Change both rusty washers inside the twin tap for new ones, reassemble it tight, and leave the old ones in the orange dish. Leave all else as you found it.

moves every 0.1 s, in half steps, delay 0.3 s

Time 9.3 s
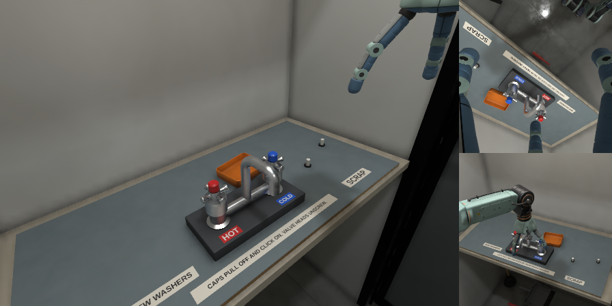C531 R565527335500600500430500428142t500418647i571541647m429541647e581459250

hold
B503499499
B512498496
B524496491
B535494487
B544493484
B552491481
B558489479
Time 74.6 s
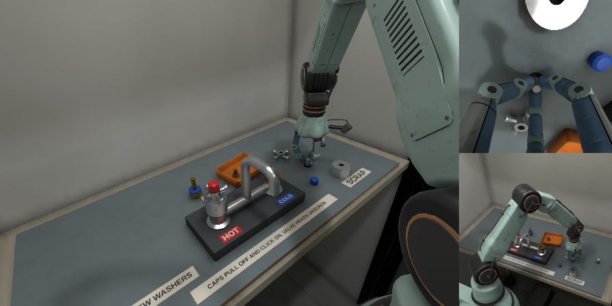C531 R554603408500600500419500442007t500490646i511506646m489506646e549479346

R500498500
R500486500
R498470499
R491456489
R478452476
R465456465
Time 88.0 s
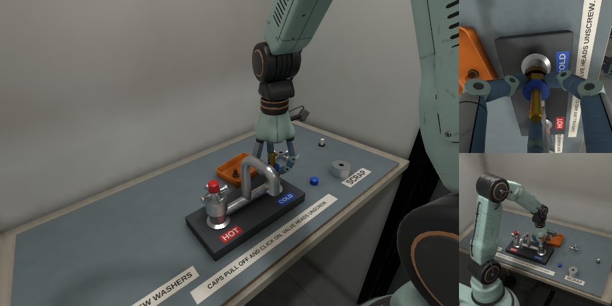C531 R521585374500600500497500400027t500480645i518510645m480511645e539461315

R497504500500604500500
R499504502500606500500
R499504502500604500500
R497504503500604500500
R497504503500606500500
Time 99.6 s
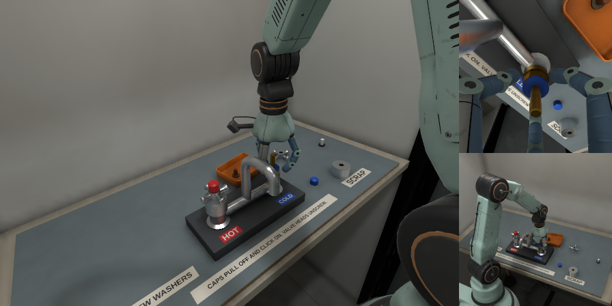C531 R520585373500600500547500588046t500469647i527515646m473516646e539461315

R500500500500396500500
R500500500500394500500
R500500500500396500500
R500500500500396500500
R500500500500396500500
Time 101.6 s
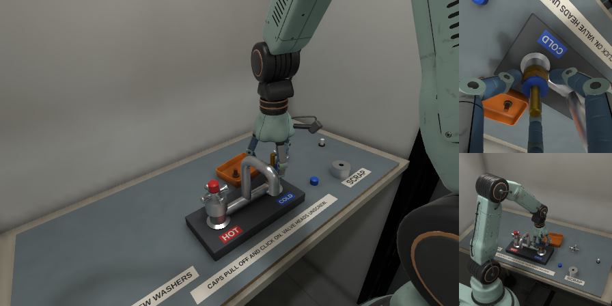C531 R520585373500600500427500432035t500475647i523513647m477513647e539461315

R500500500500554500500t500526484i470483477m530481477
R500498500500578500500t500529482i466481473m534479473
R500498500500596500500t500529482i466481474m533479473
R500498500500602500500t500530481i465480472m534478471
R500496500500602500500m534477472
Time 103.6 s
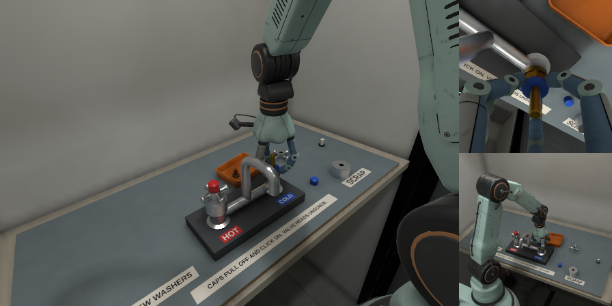C531 R520586373500600500579500562027t500479645i518511645m482511645e539461315

R500496500500604500500
R500496500500604500500
R500496500500604500500
R500496500500604500500
R500496500502596501500
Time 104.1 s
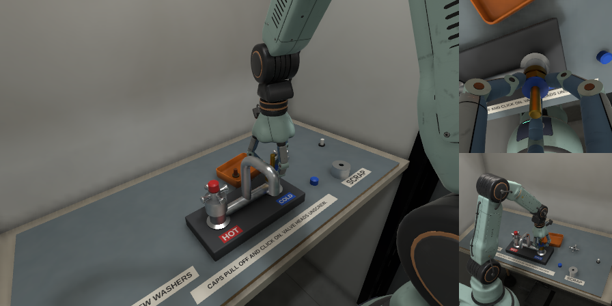C531 R520586373500600500595500470027t500479645i518511645m482511645e539461315

R500496500502560501500
R500496500500522500500i467478473m533476472
hold
hold
R500496500500496500500t500523487i473482481m527481481
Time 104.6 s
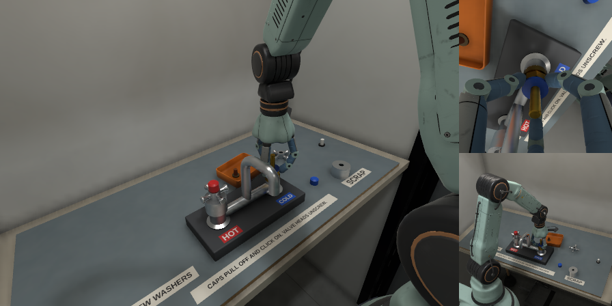C531 R520586373500600500548500412027t500479646i518511645m482511645e539461315

R500496500500494500500t500508496i490493495m510493495
R500496500500494500500t500499500i501500500m499501500
R500496500502486501500t500497500i503501500m498502500
R500498500502452501500t500496500i504502500m497503500
R500500500500416500500t500494500i506503500m495503500
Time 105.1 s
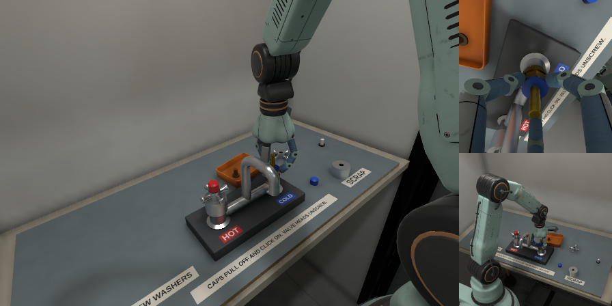C531 R521586373500600500550500413029t500477646i519511645m481511646e539461315

R500500500500398500500i507503501m495503501
R500500500500396500500t500497501i504502501m496501501
R500500500500398500500
R500500500500396500500m499500500
R500500500500396500500
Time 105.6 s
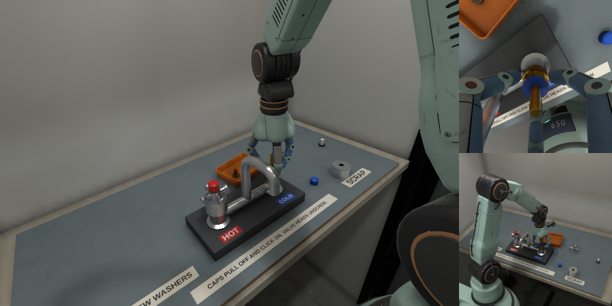C531 R520585373500600500592500462043t500470646i526515646m475515646e539461315

R500500500500394500500
R500500500500396500500t500499500
R500500500500394500500
R500500500500396500500
R500500500500398500500
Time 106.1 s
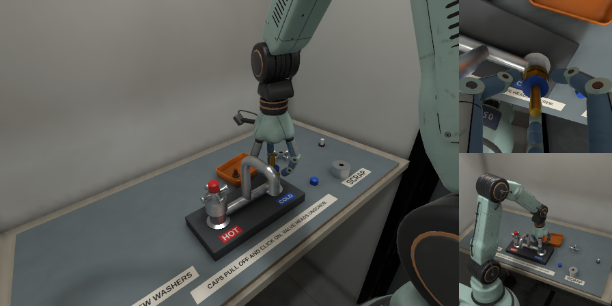C531 R520585373500600500583500556045t500470647i527516647m474515647e539461315

R500500500500394500500
R500500500500396500500
R500500500500396500500
R500500500500394500500
R500500500500396500500
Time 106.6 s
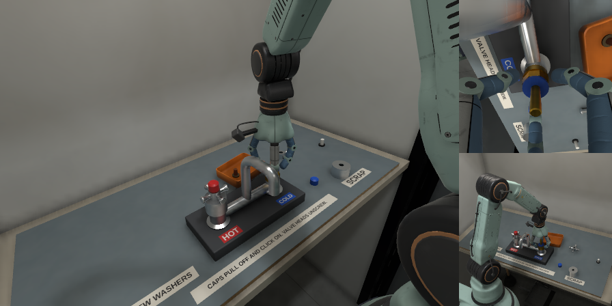C531 R520585373500600500500500600046t500469647i527516647m474515647e539461315

R500500500500394500500
R500500500500394500500
R500500500500394500500
R500500500500396500500
R500500500500396500500
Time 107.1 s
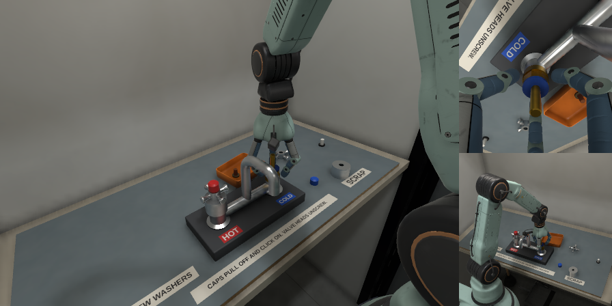C531 R520585373500600500416500554046t500469647i527516647m474515647e539461315

R500500500500394500500
R500500500500402500500
R500500500501420498500
R500500500501444498500
R500500500500472500500
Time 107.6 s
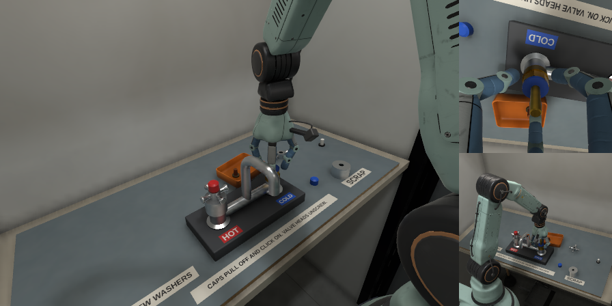C531 R520585373500600500408500460046t500469647i527516647m474515647e539461315

hold
hold
R500500500500502500500t500506500i495497500m505497500
R498500499500504500500t500513500i490494500m510494500
Rt500513500i490494500m510494500
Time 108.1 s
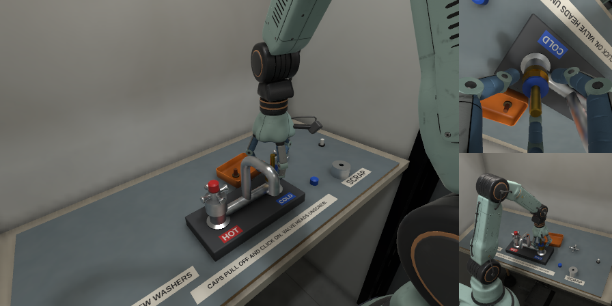C531 R520585373500600500427500432046t500469647i527516647m474515647e539461315

R500500500500506500500t500503499i497498499m502499499
R500500500500528500500t500509495i489493494m511494494
R500502500500554500500t500521487i474485482m526484482
R500500500500580500500t500532480i462479470m536478470
R500498500500598500500i463480471
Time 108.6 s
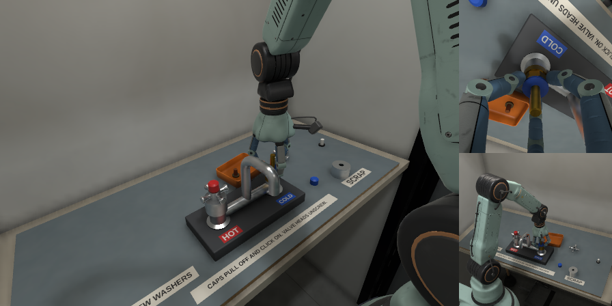C531 R520585373500600500423500436031t500477647i521512647m480512647e539461315

R500498500500604500500t500530482m535478471
R500496500500606500500t500529482i464482472
R500496500500606500500m535477471
R500498500500604500500
R500496500500606500500
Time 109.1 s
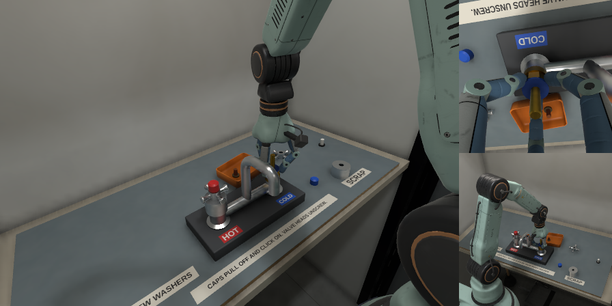C531 R520586373500600500401500514027t500479645i520510645m482512645e539461315

R500496500500606500500
R500496500500606500500
R500496500500600500500
R500496500500580500500i463483472
R500496500500554500500
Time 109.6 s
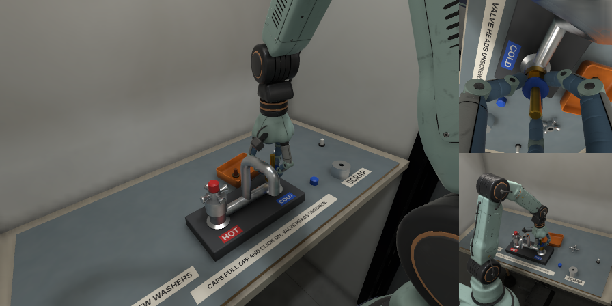C531 R520586373500600500457500590027t500479645i519510645m482512645e539461315

R502496501500542500500
R503496500500540500500
R501496498500540500500t500526485i466485476m532478475
R501496498500538500500t500529483i463483472m535476471
R503496500500538500500
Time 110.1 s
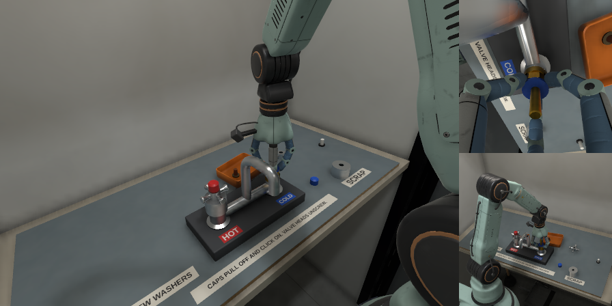C531 R520586373500600500517500598027t500479645i519510645m481512645e539461315

R503496500500540500500
R501496498500540500500
R501496498500540500500
R501496498498538499500
R501496498498540499500
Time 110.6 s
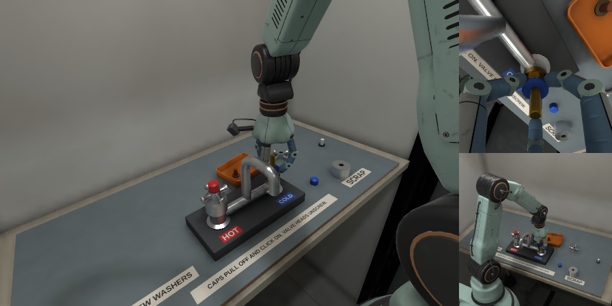C531 R520586373500600500552500585027t500479645i519511645m481511645e539461315

R501496498500540500500
R501496498500540500500
R501496498500540500500i462485472m533474471
R500496500500540500500
R500496500500530500500
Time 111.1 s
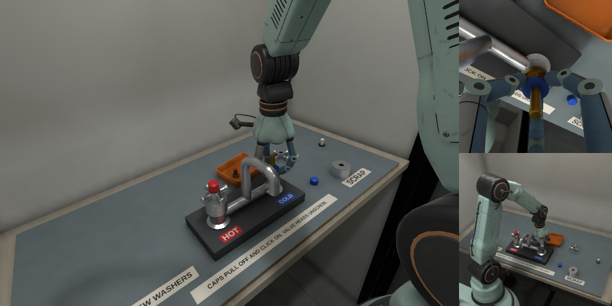C531 R520586373500600500579500561027t500479645i520509645m483513645e539461315

R500496500500520500500i460486471m531473471
R500496500500516500500
R499496502500516500500t500529482m529471472
R499496502500516500500
R500500500500496500500i460487472m527469472
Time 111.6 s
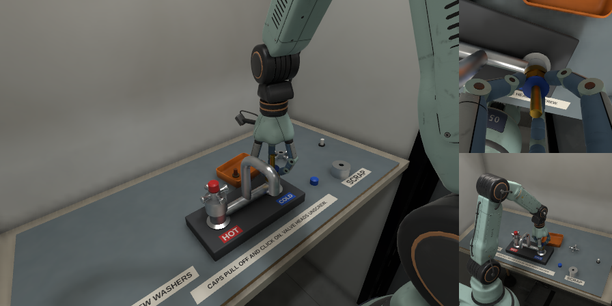C531 R521586373500600500593500538027t500479645i521509645m485514645e539461315

hold
hold
hold
Ri460487472m526468472
Rt500520490i472488484m520477483
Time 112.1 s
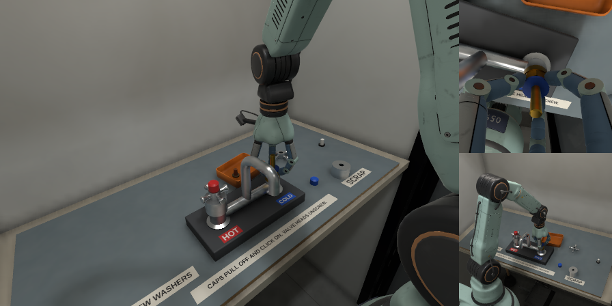C531 R521586373500600500593500537026t500479645i520510645m485514645e539461315

R500500500500500500500t500505498i492498497m505494497
R500500500500498500500t500499500i501501500m499501500
Rt500497500i502502500m497502500
R499494502t500494500i504504500m493503500
R500480500t500479500i516511500m479508501
R500466500t500482500m480507501
R501454498i510507501m486504501
R500448500t500497500
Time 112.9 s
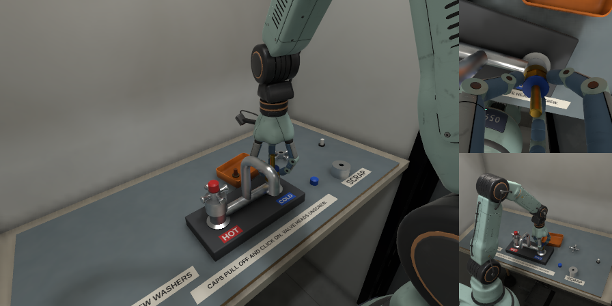C531 R521585373500600500592500538035t500474646i524512646m482516645e539461315

R500446500
R500446500
R500446500
R503450503499498502500
R513458506499488502500
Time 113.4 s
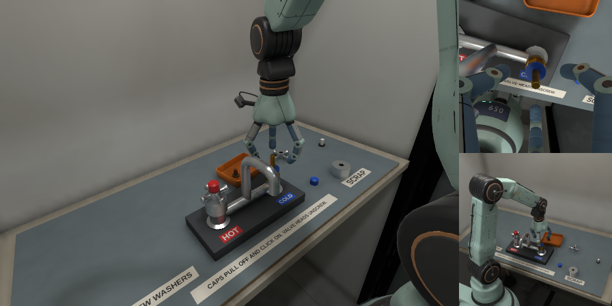C531 R521573373500600500593500538070t500457646i538521647m463522647e542458307

R527472512500476500500
R540500515500464500500
R553528521500452500500
R569550530498436499500
R584564534501424498500
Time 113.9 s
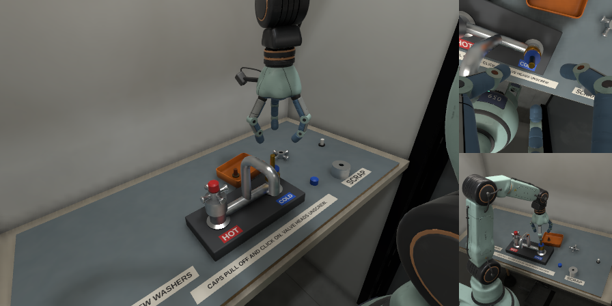C531 R524561374500600500589500546070t500457646i538521647m463522647e544456301

R592570537501416498500
R597572538501412498500
R597574540501410498500
R595572539501412498500
R594570538501414498500
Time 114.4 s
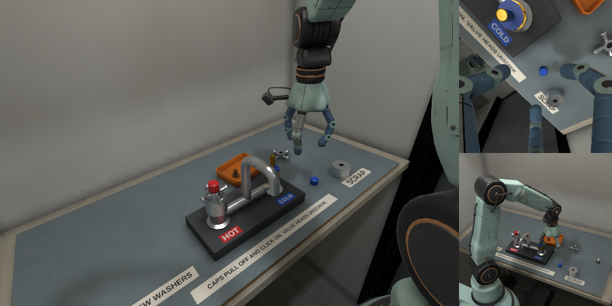C531 R543574382500600500545501589070t500457646i538521647m463522647e546459313

R585562533501424498500
R563546525501444498500
R537528515501466498500
R515512507501484498500
hold
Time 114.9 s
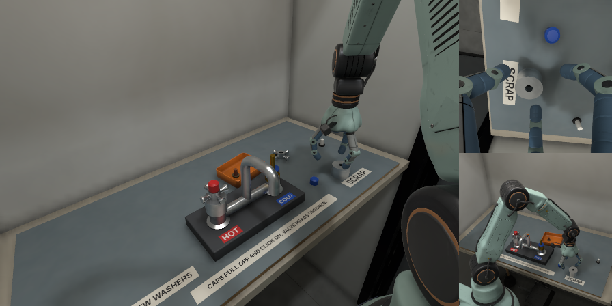C531 R569593392499600499468500595070t500457646i538521647m463522647e554468333

hold
hold
hold
R500514500i499499500m501499500
R500528500t500509499i488493497m512493498
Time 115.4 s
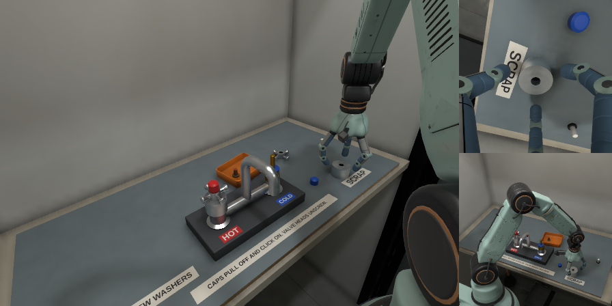C531 R574597394500600500454500589070t500457646i538521647m463522647e557471337

R500532500t500504501i497499500m503498500
R500526500t500512498i485492496m514491496
R500516500t500498501i503502501m496502501
hold
Ri508505502m492505502
